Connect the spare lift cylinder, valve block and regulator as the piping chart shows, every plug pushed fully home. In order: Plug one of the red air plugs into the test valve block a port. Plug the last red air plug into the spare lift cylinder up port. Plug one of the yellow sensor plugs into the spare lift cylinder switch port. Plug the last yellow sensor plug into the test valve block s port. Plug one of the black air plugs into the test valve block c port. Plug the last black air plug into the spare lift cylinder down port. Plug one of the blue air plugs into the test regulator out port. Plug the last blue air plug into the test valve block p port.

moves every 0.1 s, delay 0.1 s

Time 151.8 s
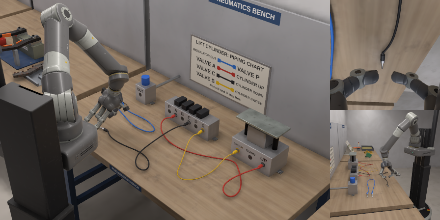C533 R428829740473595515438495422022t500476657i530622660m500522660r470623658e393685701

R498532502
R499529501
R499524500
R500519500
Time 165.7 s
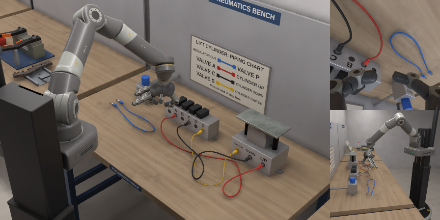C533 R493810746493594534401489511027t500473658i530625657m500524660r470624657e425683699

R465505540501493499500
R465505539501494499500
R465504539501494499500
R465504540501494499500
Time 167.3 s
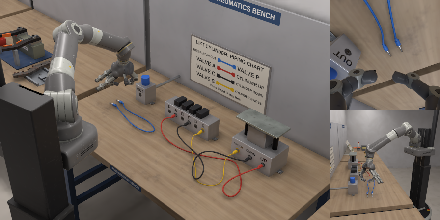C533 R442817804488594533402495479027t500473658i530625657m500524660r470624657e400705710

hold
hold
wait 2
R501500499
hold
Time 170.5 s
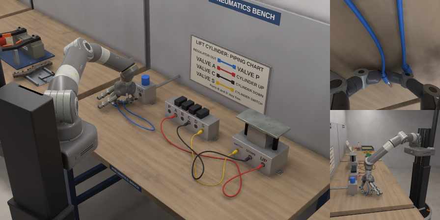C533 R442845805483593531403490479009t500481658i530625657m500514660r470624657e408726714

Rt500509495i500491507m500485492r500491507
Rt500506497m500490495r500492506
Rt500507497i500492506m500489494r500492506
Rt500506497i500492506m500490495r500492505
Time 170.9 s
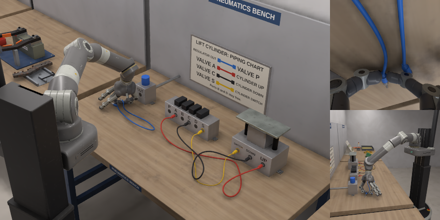C533 R442845805483593531403490479006t500482657i530616663m500512660r470616664e408726714

Rt500507497i500492505m500488494r500492505
Rt500508496i500492505m500487493r500492505
Rt500509496i500492505m500485492r500492505
Rt500509495i500492505r500492505
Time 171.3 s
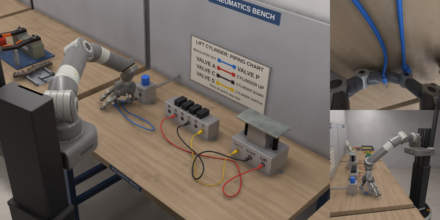C533 R442845805483593531403489479006t500483658i530610668m500512660r470606671e408726714

Ri500492505r500492504
Rt500510495i500492505
hold
Ri500492505r500497501
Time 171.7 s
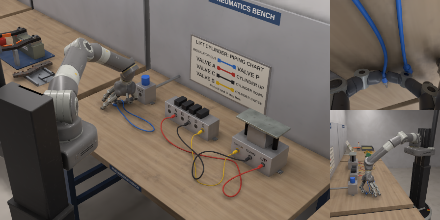C533 R442845805483593531403489479006t500483658i530608669m500512661r470597675e409726714

hold
hold
R501499500
R501494500t500513492m500478486r500501500
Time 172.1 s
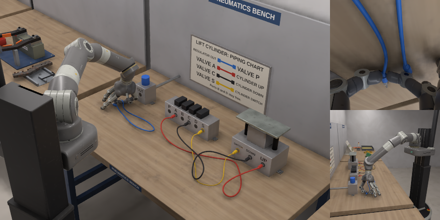C533 R442845805482593531403489479006t500483658i530607670m500513661r470594676e409726714

R500486499501502499500t500514492m500477485
R500478498500504499500t500513492i500495503m500479486r500499500
R501471495499508499500t500510494i500496502m500484490r500497501
R501469492498513499500t500507496m500488493
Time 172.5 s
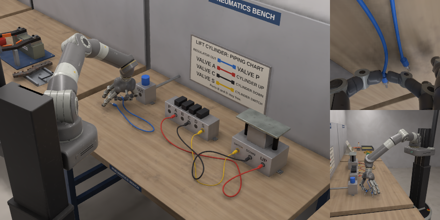C533 R443836803486594532402490485006t500483658i530600675m500512661r470594676e405718713

R501471491498516499500t500508496m500486492
R501476491497517499500t500510495i500499500m500484491r500501500
R501485491497517499500t500511494i500499500m500482489
R501493493497517499500t500512493i500498500m500480487
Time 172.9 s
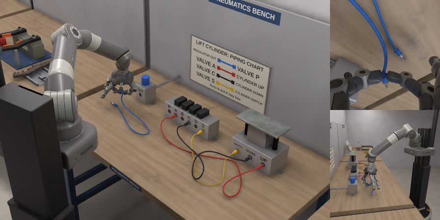C533 R443826799495595531401491511006t500483658i530597675m500513661r470594677e396708711

R501499493497517499500t500514492i500497501m500478486
R501502493496517500500t500515491m500476484
R502503493497517500500
R502502493497517500500
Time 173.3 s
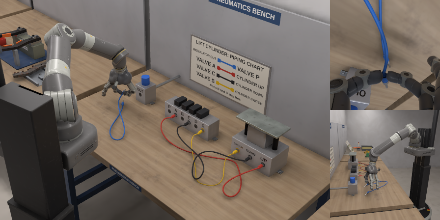C533 R444826796502596527407492537005t500484658i530595676m500513661r470594677e390709710

R501502493497518500500
R500502493497517500500
R501503493497517500500
R502502493497517501500
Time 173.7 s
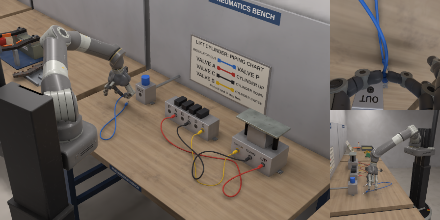C533 R444828793509597522421494561005t500484658i530594676m500513661r470594677e386711710

R503503494498517501500
R503504496498516501500
R505508500498513501500
R510511506498511501500
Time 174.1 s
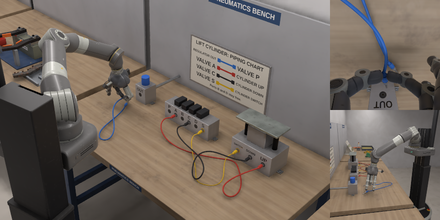C533 R446830792512598516438494578005t500484658i530594676m500513661r470594677e385715711

R514513510498508501500
R515513512499506501500t500512493i500499500m500480487r500499500
R510511510500504501500t500509495i500497501m500485491r500497501
R506507507501502500500t500507496i500498501m500487493r500499500
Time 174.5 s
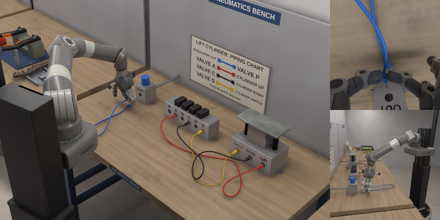C533 R452835796512599513446496584005t500484658i530593677m500513661r470593677e393724713

Ri500501500
R501500500500500500500r500501499
R500500500
hold
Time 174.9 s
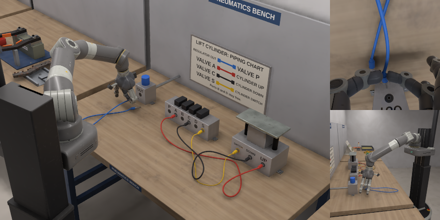C533 R452836797512598513447496584005t500484658i530594677m500513662r470593676e394726714

R500500500501500499500
R500499501504500495500
R500498502507499490500
R500498502508498489500t500508496m500486492r500501500
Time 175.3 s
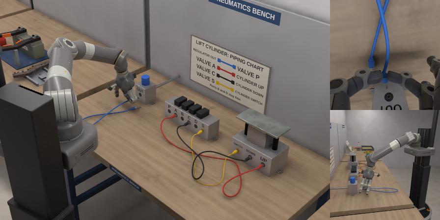C533 R453836797519596518446495584005t500484658i530594677m500513662r470593676e388725713

R501498502507498490500t500510495i500501500m500484490
R503498502506499492500t500511494m500482489r500501500
R503499503504500494500t500510495i500499500m500484490
R503499503502500497500t500507496m500487493r500499501
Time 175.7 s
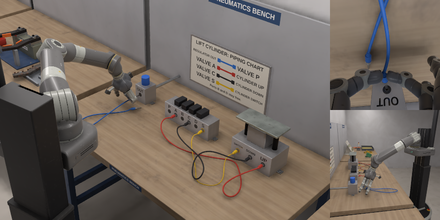C533 R454835798529592527444494582005t500484658i530595677m500513662r470595676e380725711

R504500504
R505500504
R504499503i500501500
R504499504
